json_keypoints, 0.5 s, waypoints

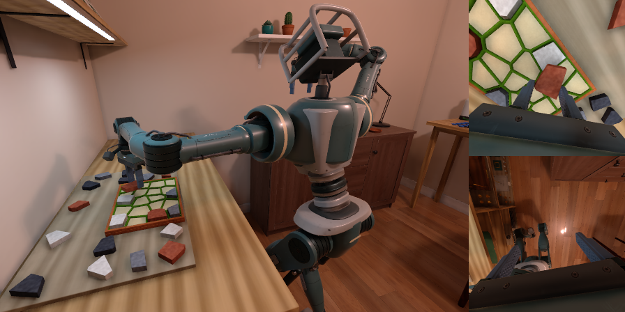R 340 -241 360, 0 0 -100, 0 -100 0, 110. L 336 580 79, 1 0 -100, 93 36 0, 48. Base. Camera -488 663 462, 80 -49 -36, -53 -85 -1
{"right": {"points": [339.8, -241.0, 480.1, 339.9, -175.9, 360.2, 339.8, -305.9, 360.1]}, "left": {"points": [334.9, 580.2, 198.8, 367.5, 592.2, 78.9, 303.8, 567.4, 78.6]}, "base": [0.0, 0.0, 0.000]}

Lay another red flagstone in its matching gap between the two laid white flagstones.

{"right": {"points": [339.8, -241.1, 480.2, 339.8, -176.0, 360.2, 339.8, -306.0, 360.1]}, "left": {"points": [277.6, 626.4, 197.9, 289.9, 654.3, 78.0, 265.2, 599.0, 77.9]}, "base": [0.1, 0.0, 0.000]}
